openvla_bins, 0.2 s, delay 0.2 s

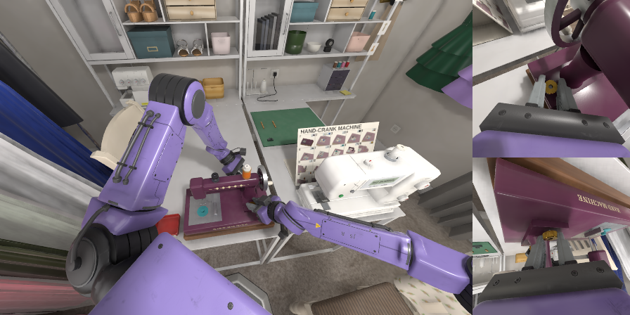R 67 186 636, -50 7 87, -74 49 -46, 25. L 49 102 715, 63 72 29, -47 65 -59, 25. Base. Camera 720, 0 -68 -74

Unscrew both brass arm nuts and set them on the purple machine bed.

128 126 124 129 172 174 121 127 126 128 128 171 175 123 128 128 128
